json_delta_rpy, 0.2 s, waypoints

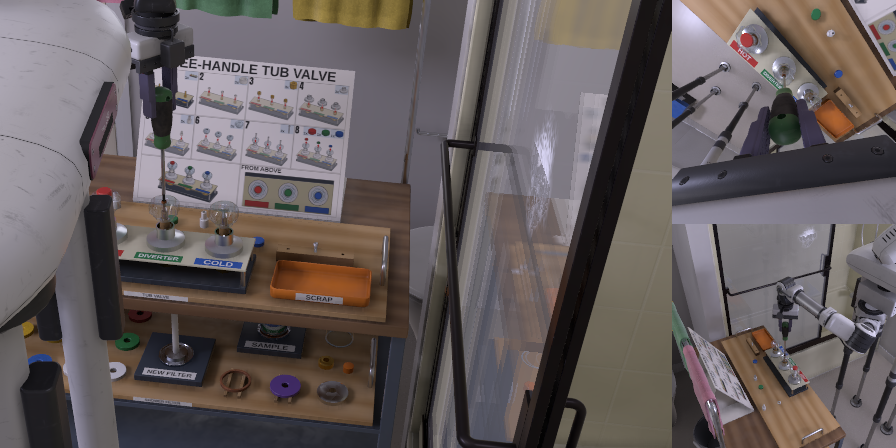R 586 -195 1162, 0 0 -100, 75 -67 0, 31. Base. Camera -644 -339 1700, 85 -10 -52, -8 -99 7

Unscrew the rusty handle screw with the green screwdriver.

{"arm": {"position": {"x": 0.0, "y": 0.0, "z": 7.0}, "rotation": {"roll": 0.0, "pitch": 0.0, "yaw": -13.5}, "grip": 0.19}, "base": {"forward": -0.1, "left": 0.0, "turn_left": 0.0}}
